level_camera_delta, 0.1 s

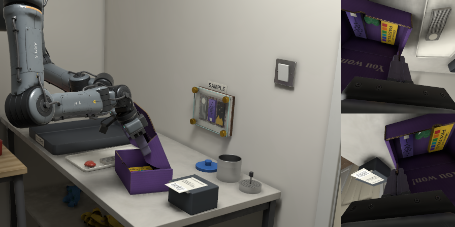R -58 504 1485, 45 88 15, -30 -1 95, 6. L -127 504 1672, 45 88 16, -37 2 93, 2. Base. Camera 654, 1 25 97, 100 -5 0

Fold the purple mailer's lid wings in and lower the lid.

R490516497506499483495 L491516497506500483498 B500500500
